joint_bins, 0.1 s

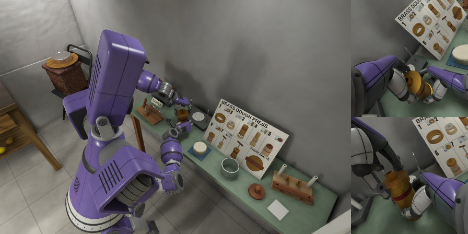R joints 46 -4 -64 74 -26 -45 129, 513 220 900, 34 77 -53, 91 -41 0, 54, tips 15 13 124, 23 82 125, 6 81 125, -10 43 56. L joints 107 60 -110 107 58 -43 47, 515 225 977, -1 1 -100, -96 28 1, 64, tips 15 -7 125, 24 -87 126, 7 -87 125, -10 -43 56. Torso joints 501. Base. Camera -5 -516 1854, 38 60 -71, 84 -54 -1

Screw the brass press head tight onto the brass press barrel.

128 128 128 128 128 128 128 104 128 128 128 128 128 128 128 128 128 128 128 128 129 127 127 119 161 134 76 132 128 128 128 128 128 128 128 128 128 128 128 128 128 128 128 128
